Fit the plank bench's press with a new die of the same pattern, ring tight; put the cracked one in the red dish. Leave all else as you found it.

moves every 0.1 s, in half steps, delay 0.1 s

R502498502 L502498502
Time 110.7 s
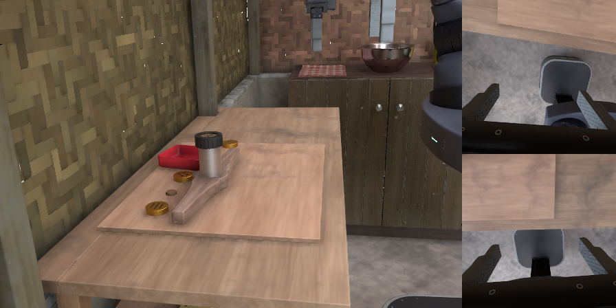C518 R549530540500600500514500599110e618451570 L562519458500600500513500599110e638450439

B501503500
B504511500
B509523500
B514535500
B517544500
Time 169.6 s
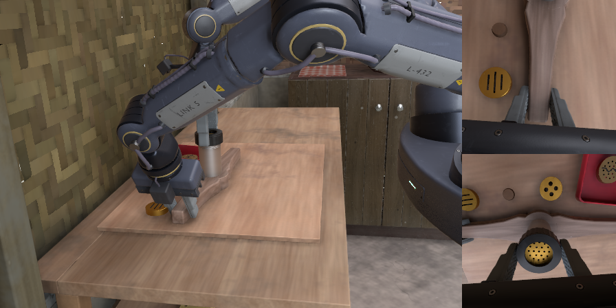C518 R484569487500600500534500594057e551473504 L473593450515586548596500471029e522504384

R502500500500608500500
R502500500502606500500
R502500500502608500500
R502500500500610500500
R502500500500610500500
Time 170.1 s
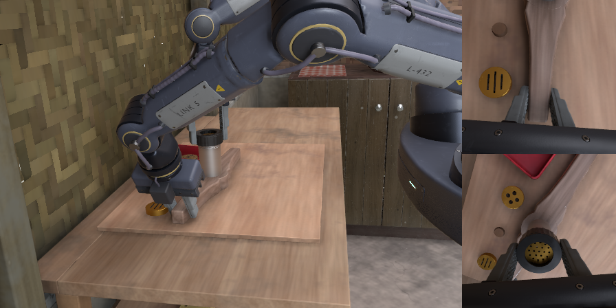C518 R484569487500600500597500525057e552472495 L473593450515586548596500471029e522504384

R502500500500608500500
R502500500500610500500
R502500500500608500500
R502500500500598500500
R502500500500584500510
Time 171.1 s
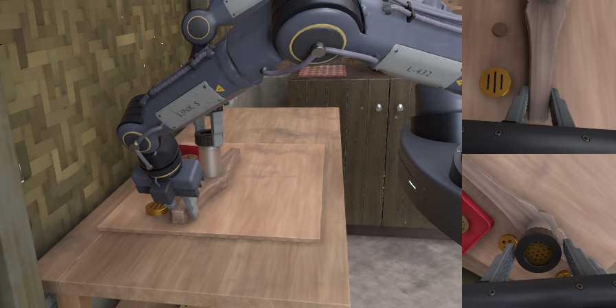C518 R484570486500600500550500413067e553474481 L473593449514586548596500471029e522504384

R502498502
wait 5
R504498502
hold
R502498502
hold
R502500502500494500500
R502500502500466500500
R502498502500434500500
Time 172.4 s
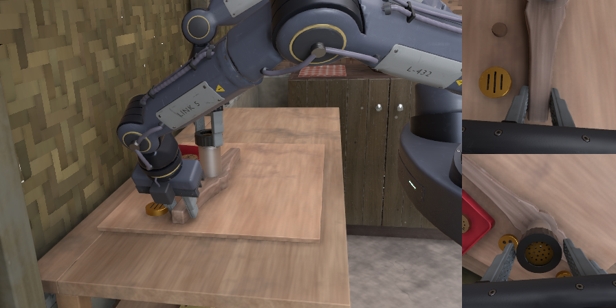C518 R484570487500600500551500414067e554474482 L473593450514586548596500471029e522504384

R502498502498410500500
R502498500498396500500
R502498502500390500500
R502498502500388502500
R502498502500388500500
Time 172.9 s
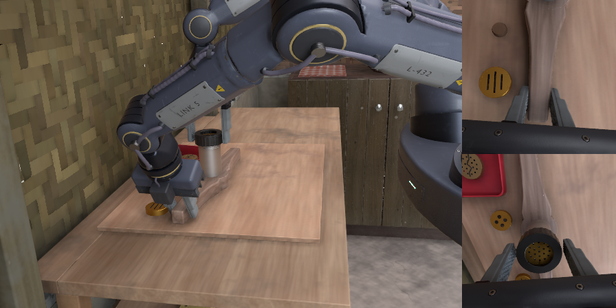C518 R484570487500600500597500476067e553473489 L473593450515586548596500471029e522504384

R502498500500388500500
R502500500500388500500
R502498502500388500500
R502498502500388500500
R502498500500388500500
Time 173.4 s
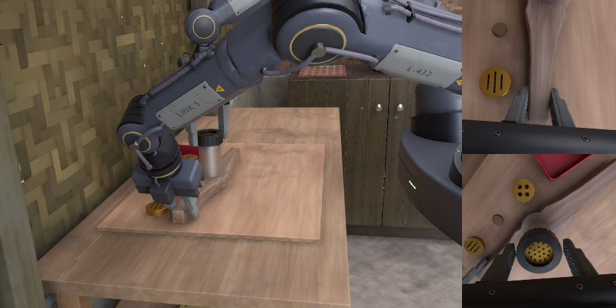C518 R484570487500600500572500569067e552472499 L473593450514586548596500471029e522504384

R504500500500388500500
R504498502500388500500
R502498502500390500500
R502498502500390498500
R502500500500390498500
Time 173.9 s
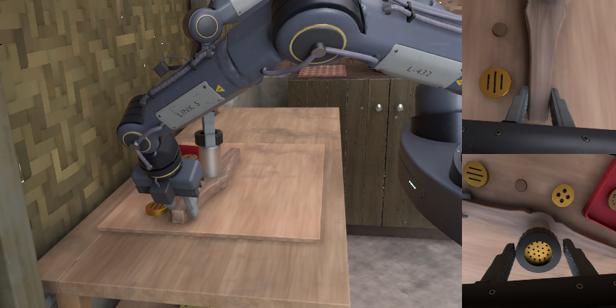C518 R484569487499600500479500598067e551473508 L473593450514586548596500471029e522504384

R502500500500390500500
R502500502500388500500
R502498502500390500500
R502498500498390500500
R502498500498390500500
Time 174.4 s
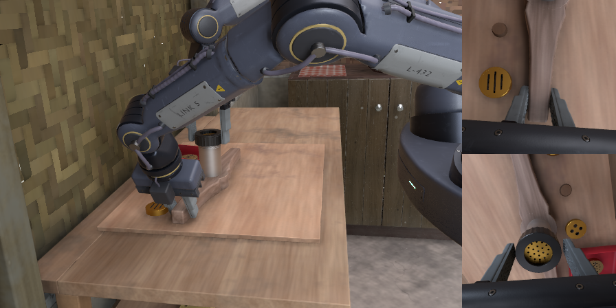C518 R484570487500600500406500534067e549476515 L473593450515586548596500471029e522504384

R502498502500390500500
R502498502500388502500
R502498500500386502500
R504500500500390500500
R502500500500400500500
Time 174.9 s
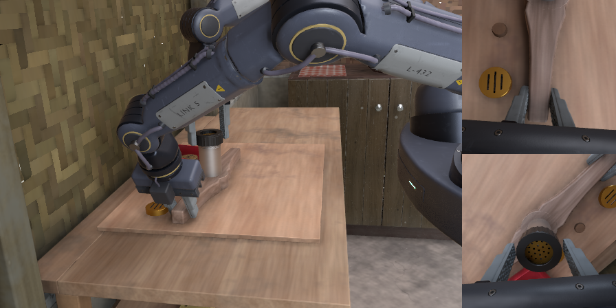C518 R484569487500600500421500438067e547480522 L473593450514586548596500471029e522504384

R502500500500416500460
R502498502500446500460
R502498502500478500460
hold
R502498500500500500460
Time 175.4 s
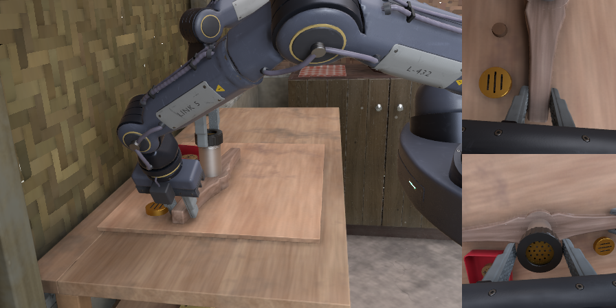C518 R484570487500600500471500404058e546483525 L473593450515586548596500471029e522504384

R502498500500500500490
R502498500500500500490
R502498500500500500490
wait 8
R502498500500534500500
R502496500500570500500
R502496498500594500500
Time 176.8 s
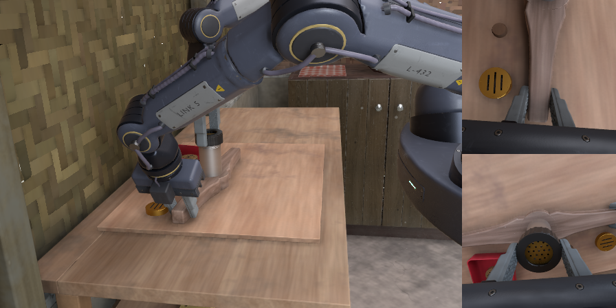C518 R484570487500600500456500410057e547482525 L473593450515586548596500471029e522504384

R502496498500604500500
R502496500500612500500
R502496500500612500500
R502496500500612500500
R502496500500610500500
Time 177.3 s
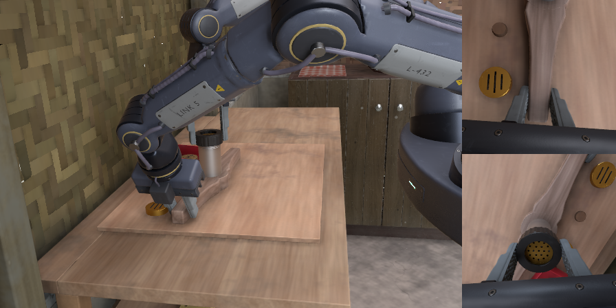C518 R484570487500600500401500484057e548478519 L473593449515586548596500471029e522504384

R502496500500610500500
R502496500500612500500
R502496500500612500500
R502496500500614500500
R502496500500612500500
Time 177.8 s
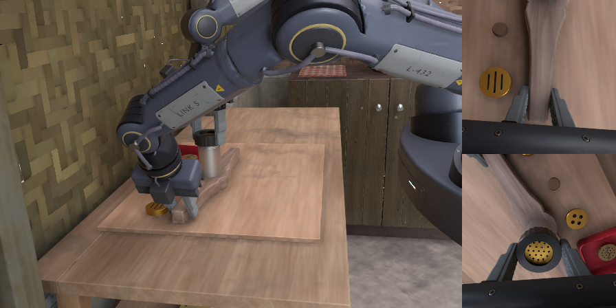C518 R484570487500600500434500575057e549475512 L473593450515586548596500472029e522504384

R502498500500610500500
R502498500500612500500
R502498500500610500500
R502498500500612500500
R502498500500612500500
